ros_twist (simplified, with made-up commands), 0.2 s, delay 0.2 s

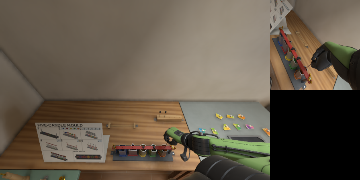R 294 -310 1012, 4 3 -100, 99 14 5, 5, tips 15 38 124, 24 59 125, 6 56 124, -10 38 59. Base. Camera 126 -31 1670, 67 -27 -69, -37 -93 0

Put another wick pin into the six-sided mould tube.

twist: {linear: {x: 0.000, y: -0.002, z: -0.026}, angular: {x: 0.00, y: 0.00, z: 0.00}}
gripper: {position: 0.000}
thumb: {thumb_x: 0.000, thumb_y: 0.000, thumb_z: 0.000}
index: {index_x: 0.000, index_y: 0.000, index_z: 0.000}
middle: {middle_x: 0.000, middle_y: 0.000, middle_z: 0.000}
ring: {ring_x: 0.000, ring_y: 0.000, ring_z: 0.000}
cmd_vel: {linear: {x: 0.000, y: 0.000}, angular: {z: 0.00}}
